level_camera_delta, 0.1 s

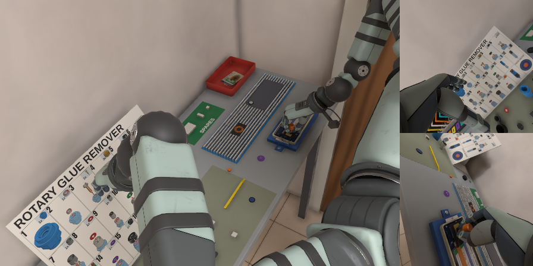R 199 831 801, -8 99 10, -98 -10 18, 0, tips 13 33 104, 20 47 105, 5 41 104, -8 36 47. L -197 548 391, 0 100 0, 84 0 -54, 81, tips 13 10 103, 18 -89 104, 3 -89 105, -11 -90 102. Base. Camera 879, -8 71 70, 99 11 0

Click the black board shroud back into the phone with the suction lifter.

R499504500502498500500t503509497i498492497m500499499r500500500 L500500500 B500500500
